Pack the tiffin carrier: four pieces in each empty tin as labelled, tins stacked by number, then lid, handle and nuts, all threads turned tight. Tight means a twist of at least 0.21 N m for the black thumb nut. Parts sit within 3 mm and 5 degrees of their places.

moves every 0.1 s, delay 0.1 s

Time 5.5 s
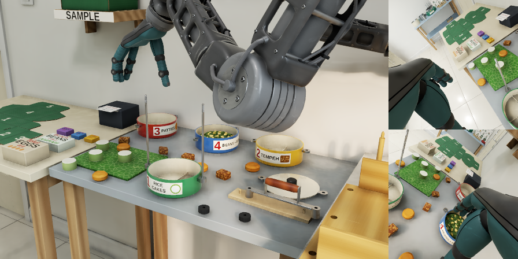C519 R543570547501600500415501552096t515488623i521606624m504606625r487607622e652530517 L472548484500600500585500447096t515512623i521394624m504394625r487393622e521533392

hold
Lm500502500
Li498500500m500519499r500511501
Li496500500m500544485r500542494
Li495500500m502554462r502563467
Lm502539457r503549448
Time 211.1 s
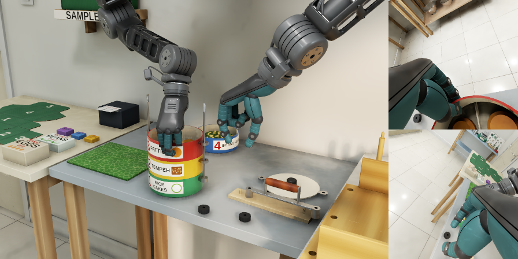C519 R521570445500600499415500552016t515525624i515569626m506543574r490541566e605457433 L484596494507597522518477596000t516463624i522448625m507449624r490457556e441523580

L500500500t499506499i501490500m500489500r500501502
Lt499506500i501490501m499491501r500501505
Lt500503501i501494501r500501505
Lr500501505
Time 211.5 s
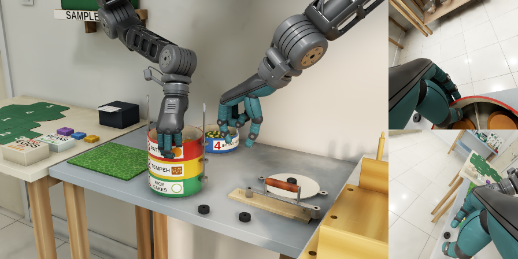C519 R521570445500600499415500552016t515525624i515569626m506543574r490541566e605457433 L484596495507597523518476595015t515469624i523438625m507439625r490458559e442523580

Lt500499500r500501505
Lr500501504
L500499500r500501503
L500498500
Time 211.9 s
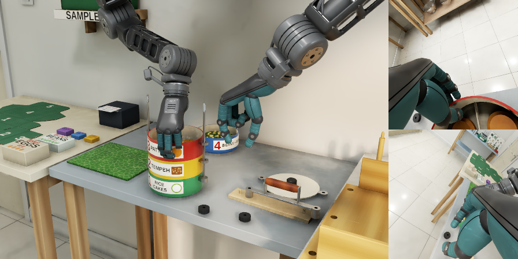C519 R521570445500600499415500552016t515525624i515569626m506543574r490541566e605457433 L484596495507597523518476595015t515468624i524438626m506438625r490459565e442523580

L500491500
L500480500
L505473507
L515471519
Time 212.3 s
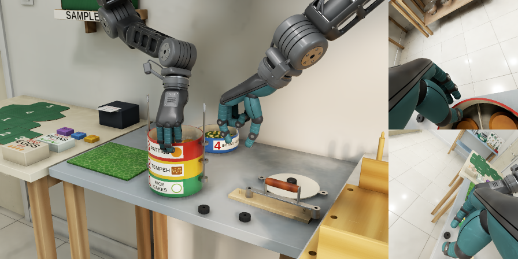C519 R521570445500600499415500552016t515525624i515569626m506543574r490541566e605457433 L485589495507597523518476595015t515468624i524438626m506438625r490460566e442522582

L520478525500500500500
L520490523
L513499514
L507501507
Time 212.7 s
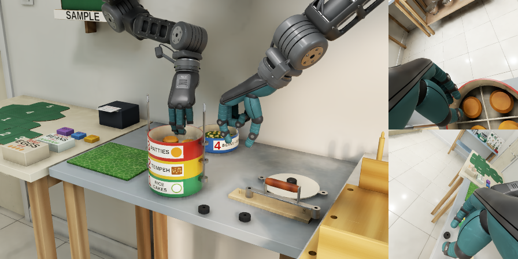C519 R521570445500600499415500552016t515525624i515569626m506543574r490541566e605457433 L492583504508597523518476595015t515468624i524438626m506438625r490460566e444518587

hold
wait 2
Lt500502500i500498500
Lt500511502i500487502m499507494
Lt500526502i498472502m499518476
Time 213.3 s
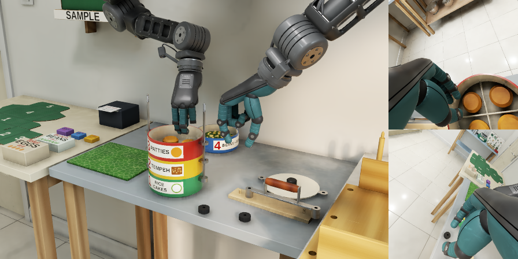C519 R521570445500600499415500552016t515525624i515569626m506543574r490541566e605457433 L493583505507597523518476595016t515469624i524438626m506438625r490460566e445518588

Lt500535500i495465499m500517461
Lt500532497i495471496m501510463
Li494484496m501501475
hold
